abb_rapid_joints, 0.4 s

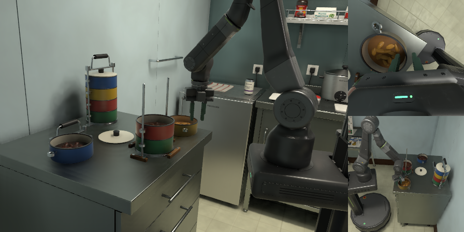R joints 21 29 109 0 42 -130, 381 -190 64, 0 1 -100, -95 -32 0, 32. Torso joints 502. Base. Camera 289 916 404, 16 -94 -29, -98 -18 6
MoveAbsJ [20.6,29.3,109.2,0.3,41.6,-129.7], vmax, fine, tool0;
g_MoveTo 32.4;
Set_torso [501.5];
Set_base [0.0,0.0,0.0];

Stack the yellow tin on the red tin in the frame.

MoveAbsJ [20.6,31.6,109.9,0.3,38.6,-129.7], vmax, fine, tool0;
Set_base [0.1,-0.1,0.0];
